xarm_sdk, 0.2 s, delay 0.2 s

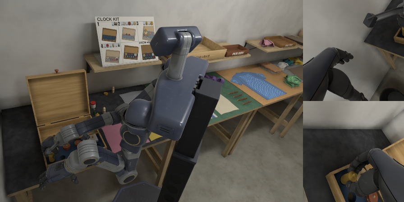R 509 232 70, 2 2 -100, 100 -2 2, 18, tips 14 29 124, 24 61 125, 6 62 125, -10 43 56, -22 42 51. L 309 382 194, 0 -1 -100, -91 -42 0, 96, tips 15 12 123, 21 -106 124, 4 -106 125, -13 -107 122, -28 -104 102. Base. Camera -90 742 996, 21 -78 -59, -92 -36 15
right.set_servo_cartesian([508.6, 232.4, 70.3, 178.9, -1.1, 88.8])
right.set_gripper_position(159)
right.move_thumb(14.2, 28.8, 124.0)
right.move_index(24.2, 61.3, 125.2)
right.move_middle(5.9, 62.2, 125.3)
right.move_ring(-10.1, 43.1, 55.7)
right.move_little(-22.0, 41.9, 50.7)
left.set_servo_cartesian([308.9, 382.1, 194.3, -179.9, -0.4, -65.0])
left.set_gripper_position(850)
left.move_thumb(15.0, 12.0, 123.1)
left.move_index(21.1, -105.7, 124.2)
left.move_middle(4.0, -106.2, 125.3)
left.move_ring(-12.5, -106.9, 121.5)
left.move_little(-28.1, -104.4, 102.2)
base.move(0.0, 0.0, 0.0)

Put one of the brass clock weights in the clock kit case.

right.set_servo_cartesian([508.1, 233.2, 60.3, 178.7, -1.1, 88.8])
right.set_gripper_position(30)
right.move_thumb(17.2, 47.8, 118.0)
right.move_index(21.5, 51.5, 122.2)
right.move_middle(5.6, 52.9, 121.2)
right.move_ring(-10.2, 43.3, 55.6)
right.move_little(-21.6, 41.9, 50.6)
left.set_servo_cartesian([308.9, 382.4, 194.1, -179.9, -0.4, -65.0])
